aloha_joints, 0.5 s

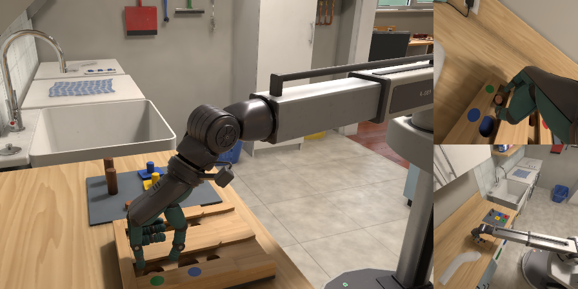R joints -20 90 260 -3 -53 16, 854 303 939, -1 12 -99, 99 12 0, 19, tips 15 21 122, 15 74 123, 6 36 87, -9 31 78, -18 32 70. Torso joints 632. Base. Camera 874 807 1339, -21 -90 -38, -97 23 0
[-0.343, 1.576, 0.260, -0.047, -0.918, 0.282, 0.21, 0.015, 0.021, 0.122, 0.015, 0.074, 0.123, 0.006, 0.036, 0.087, -0.009, 0.031, 0.078, -0.018, 0.032, 0.070, 0.632, 0.000, 0.000, 0.000]

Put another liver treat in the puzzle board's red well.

[-0.290, 1.594, 0.238, 0.010, -0.936, 0.216, 0.21, 0.015, 0.021, 0.122, 0.015, 0.074, 0.123, 0.007, 0.036, 0.086, -0.009, 0.031, 0.078, -0.018, 0.032, 0.071, 0.632, 0.000, 0.000, 0.000]
